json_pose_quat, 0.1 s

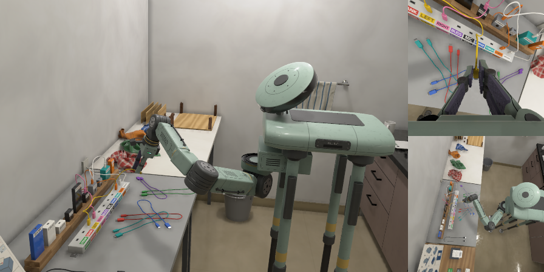R 735 -31 1039, 41 -13 -90, 33 -90 28, 11. Base. Camera 281 1556 1734, 10 -94 -31, -99 -12 4
{"arm": {"position": [0.735, -0.031, 1.039], "rotation": [0.108, 0.955, 0.196, 0.193], "gripper": 0.011}, "base": [0.000, 0.000, 0.000]}

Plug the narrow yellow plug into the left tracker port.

{"arm": {"position": [0.760, -0.008, 1.079], "rotation": [0.144, 0.934, 0.187, 0.270], "gripper": 0.000}}
